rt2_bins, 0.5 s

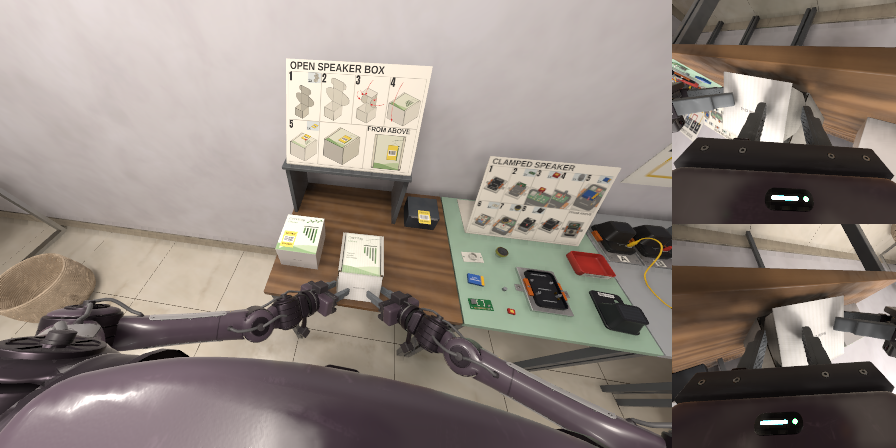R 410 -72 48, 59 59 -55, -51 80 31, 46. L 406 49 48, 62 -55 -56, 46 83 -31, 46. Base. Head 10 52. Camera 128 12 746, 61 10 -79, 17 -99 0

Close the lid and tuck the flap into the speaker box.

0 122 128 130 129 136 131 148 122 127 131 127 135 126 160 128 128 128 128 128
